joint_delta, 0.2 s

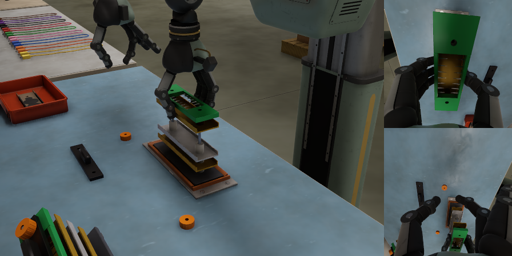R joints 128 31 -126 116 -62 22 -19, 482 -163 189, 1 1 -100, -99 -15 -1, 30, tips 0 -24 145, 23 101 131, 0 23 146, -23 101 130. L joints 113 21 -113 120 -68 11 7, 424 68 134, 1 0 -100, 100 -1 1, 46, tips 0 34 145, 23 -30 146, 0 -30 146, -23 -30 146. Torso joints 729. Base. Camera 813 776 488, -44 -78 -45, -87 50 -1

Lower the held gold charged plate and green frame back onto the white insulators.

R458448503429507500507501t500500500i500502498m500500500r500501499 L489497494497504487498485t500475492i500512497m500513497r500512497 B500500500
